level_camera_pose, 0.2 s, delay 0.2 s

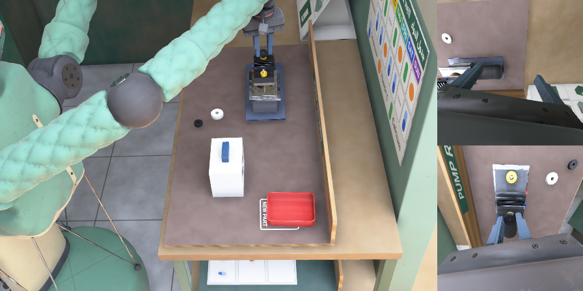R 43 934 1231, 0 100 0, -98 0 -21, 25. L -32 888 1423, 0 100 0, 31 0 95, 110. Camera 1125, -7 73 68, 100 9 0
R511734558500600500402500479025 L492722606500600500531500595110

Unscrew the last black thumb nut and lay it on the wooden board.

R511734558500600500458500409000
